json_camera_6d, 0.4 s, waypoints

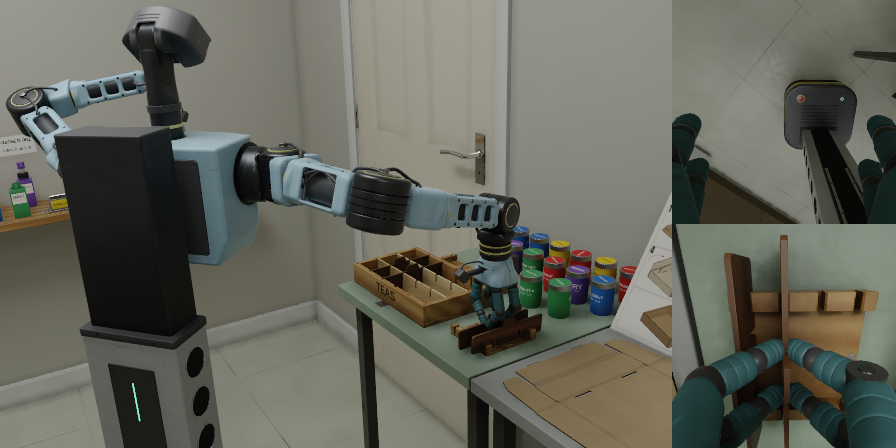R 311 186 1293, 7 94 32, -46 -26 85, 0, tips 19 -6 130, 19 8 131, -19 8 130, -19 -6 130. L -414 -147 1668, 7 95 31, 93 6 -37, 112, tips 19 66 131, 19 -66 131, -19 -66 131, -19 66 131. Base. Camera 649, -7 -95 -31
{"right": {"position": [0.311, 0.186, 1.293], "rotation": [-0.885, 0.205, -0.419, -0.461, -0.256, 0.850], "gripper": 0.000, "thumb": [0.019, -0.006, 0.130], "index": [0.019, 0.008, 0.131], "middle": [-0.019, 0.008, 0.130], "ring": [-0.019, -0.006, 0.130]}, "left": {"position": [-0.414, -0.147, 1.668], "rotation": [0.370, -0.313, 0.875, 0.927, 0.058, -0.371], "gripper": 0.112, "thumb": [0.019, 0.066, 0.131], "index": [0.019, -0.066, 0.131], "middle": [-0.019, -0.066, 0.131], "ring": [-0.019, 0.066, 0.131]}, "base": [0.000, 0.000, 0.000]}

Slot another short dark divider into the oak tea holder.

{"right": {"position": [0.308, 0.153, 1.284], "rotation": [-0.885, 0.202, -0.419, -0.461, -0.258, 0.849], "gripper": 0.000, "thumb": [0.019, 0.013, 0.119], "index": [0.019, -0.022, 0.111], "middle": [-0.019, -0.021, 0.111], "ring": [-0.019, 0.022, 0.111]}, "left": {"position": [-0.414, -0.147, 1.668], "rotation": [0.370, -0.314, 0.875, 0.927, 0.058, -0.371], "gripper": 0.112, "thumb": [0.019, 0.066, 0.131], "index": [0.019, -0.066, 0.131], "middle": [-0.019, -0.066, 0.131], "ring": [-0.019, 0.066, 0.131]}, "base": [0.000, 0.000, 0.000]}
